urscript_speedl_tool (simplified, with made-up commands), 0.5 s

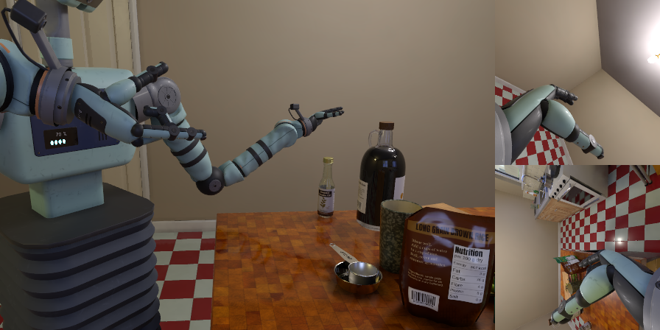R -82 35 444, 80 -21 57, 49 77 -41, 61, tips 13 -11 103, 13 89 104, 5 37 62. L 307 130 1229, 92 -29 -27, -27 3 -96, 81, tips 13 10 103, 18 -89 104, 3 -90 105. Camera 429, 0 25 97, 100 0 0

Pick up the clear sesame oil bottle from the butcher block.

right: speedl(in_tool([-0.027, 0.057, 0.033, -0.15, 0.10, 0.56]), a=5)
right: rq_move(64)
right: set_thumb([0.000, 0.000, 0.000])
right: set_index([0.000, 0.000, 0.000])
right: set_middle([0.000, 0.000, 0.000])
left: speedl(in_tool([-0.105, 0.036, -0.074, -0.46, -0.52, 0.08]), a=5)
left: rq_move(0)
left: set_thumb([0.000, 0.000, 0.000])
left: set_index([0.000, 0.000, 0.000])
left: set_middle([0.000, 0.000, 0.000])
